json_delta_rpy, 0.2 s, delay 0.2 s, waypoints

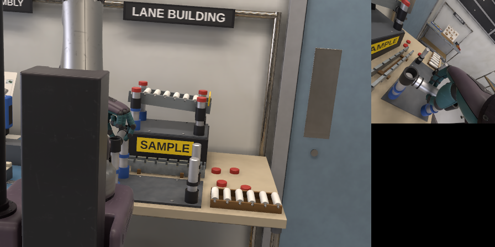R 437 -26 1024, -1 -15 -99, -6 -99 15, 23, tips 15 27 124, 24 65 126, 6 65 125, -10 42 56, -22 42 51. Camera -931 -210 1408, 97 -1 -23, 1 -100 7

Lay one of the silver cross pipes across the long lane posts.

{"arm": {"position": {"x": 0.0, "y": 0.0, "z": -50.0}, "grip": 0.09, "thumb": {"thumb_x": 1.1, "thumb_y": 10.4, "thumb_z": -2.3}, "index": {"index_x": -0.9, "index_y": -6.4, "index_z": -1.6}, "middle": {"middle_x": 0.5, "middle_y": -4.1, "middle_z": -1.2}, "ring": {"ring_x": 0.7, "ring_y": -0.6, "ring_z": 0.2}, "little": {"little_x": 0.4, "little_y": 0.0, "little_z": -0.1}}}
